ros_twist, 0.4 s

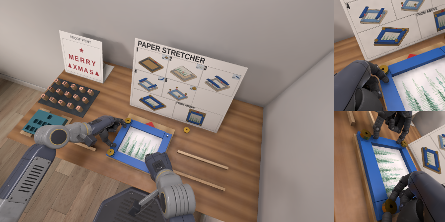R 334 -54 838, 0 0 -100, 70 71 0, 11, tips 17 29 106, 18 64 108, 6 45 63, -10 43 56, -22 42 51. L 410 127 847, -1 -42 -91, -100 4 0, 47, tips 15 -4 123, 15 -89 124, 7 -43 74, -10 -40 66, -21 -39 59. Base. Camera 261 -104 1470, 45 12 -88, 33 -94 4

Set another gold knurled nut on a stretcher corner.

right_twist: {linear: {x: 0.000, y: -0.001, z: -0.006}, angular: {x: 0.00, y: 0.00, z: 0.00}}
right_gripper: {position: 0.000}
right_thumb: {thumb_x: 0.000, thumb_y: 0.000, thumb_z: 0.000}
right_index: {index_x: 0.000, index_y: 0.000, index_z: 0.000}
right_middle: {middle_x: 0.000, middle_y: 0.000, middle_z: 0.000}
right_ring: {ring_x: 0.000, ring_y: 0.000, ring_z: 0.000}
right_little: {little_x: 0.000, little_y: 0.000, little_z: 0.000}
left_twist: {linear: {x: -0.003, y: 0.001, z: -0.016}, angular: {x: 0.00, y: 0.00, z: 0.00}}
left_gripper: {position: 0.047}
left_thumb: {thumb_x: -0.010, thumb_y: -0.001, thumb_z: 0.002}
left_index: {index_x: 0.000, index_y: 0.000, index_z: 0.000}
left_middle: {middle_x: 0.000, middle_y: 0.000, middle_z: 0.000}
left_ring: {ring_x: 0.000, ring_y: 0.000, ring_z: 0.000}
left_little: {little_x: 0.000, little_y: 0.000, little_z: 0.000}
cmd_vel: {linear: {x: 0.000, y: 0.000}, angular: {z: 0.000}}
